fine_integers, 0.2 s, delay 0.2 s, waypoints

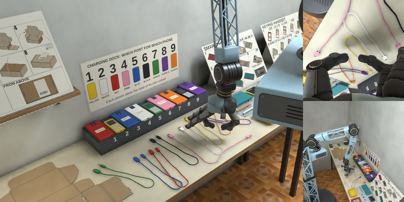R 441 -231 62, 15 -6 -99, 92 38 12, 25, tips 0 -26 158, 30 124 157, 0 23 160, -30 121 160. Base. Camera 16 808 822, 52 -71 -48, -83 -55 -8
44101,-23126,6168,16706,24731,514,2548,0,-2571,15759,3034,12433,15703,0,2307,15979,-3034,12081,16046,0,0,0

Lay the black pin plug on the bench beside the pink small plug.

52340,-18729,6093,10192,28291,712,2538,0,-2550,15758,3034,12439,15696,0,2318,15972,-3034,12363,15760,61,0,0
